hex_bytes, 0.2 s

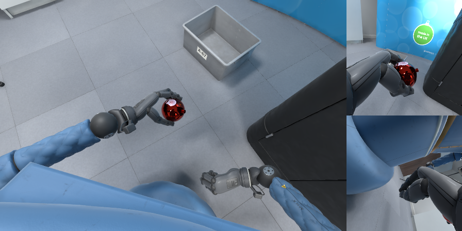R 116 699 13, -61 73 32, -77 -43 -48, 0, tips 16 40 123, 24 51 125, 6 44 69, -13 41 61. L -1 533 219, 80 59 -10, -24 16 -96, 71, tips 17 -7 124, 28 -94 125, 6 -95 124, -16 -89 121. Head 15 69. Camera 969, 0 93 36, 100 0 0

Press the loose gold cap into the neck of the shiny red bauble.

7C271E892938875B48FFF8008008008008008008008008008008008008008008008008008006A0800800800800800800800800800800800800800800
